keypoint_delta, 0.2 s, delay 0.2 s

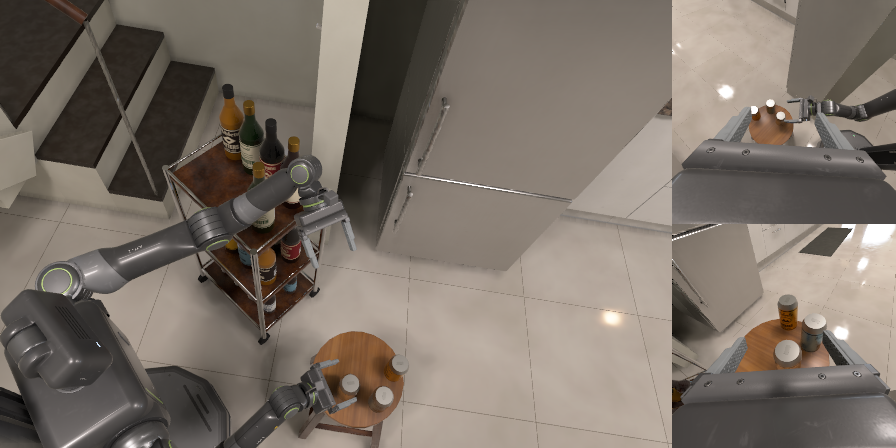R 155 1382 308, 80 47 38, 43 0 -90, 110. L 88 962 507, 38 64 -67, -87 0 -49, 92. Camera 2060, 8 85 52, 100 -10 0

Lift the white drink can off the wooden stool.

R500537500 L500537501
